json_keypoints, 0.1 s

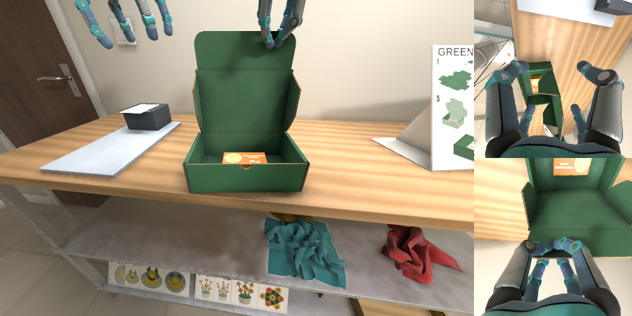R 551 27 269, 36 8 -93, 50 82 27, 2, tips 0 -8 122, 9 0 123, 0 8 123, -8 0 123. L 475 261 275, 20 -10 -97, 54 84 3, 95, tips 0 54 123, 54 0 124, 0 -54 123, -54 0 123. Base. Head 12 32. Camera 164 18 235, 83 18 -53, 21 -98 0
{"right": {"points": [507.6, 16.8, 380.5, 545.0, 17.6, 265.9, 556.1, 36.0, 271.8], "thumb": [0.0, -7.8, 121.5], "index": [9.5, 0.0, 123.1], "middle": [0.0, 7.9, 123.5], "ring": [-8.3, 0.0, 123.1]}, "left": {"points": [450.4, 273.0, 392.0, 506.1, 309.5, 276.7, 443.2, 212.7, 273.5], "thumb": [0.0, 54.4, 123.3], "index": [54.3, 0.0, 123.5], "middle": [0.0, -54.5, 123.0], "ring": [-54.4, 0.0, 123.3]}, "base": [0.0, 0.0, 0.000], "head": [0.208, 0.554]}

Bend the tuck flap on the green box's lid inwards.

{"right": {"points": [472.7, 9.7, 359.1, 533.5, 15.2, 255.3, 542.2, 31.4, 263.2], "thumb": [0.0, -0.3, 117.2], "index": [-8.2, 0.0, 112.7], "middle": [0.0, -9.2, 112.9], "ring": [7.7, 0.0, 113.5]}, "left": {"points": [450.8, 273.3, 391.8, 506.5, 310.0, 276.4, 443.4, 212.9, 273.2], "thumb": [0.0, 54.6, 123.3], "index": [54.6, 0.0, 123.5], "middle": [0.0, -54.8, 123.0], "ring": [-54.7, 0.0, 123.3]}}
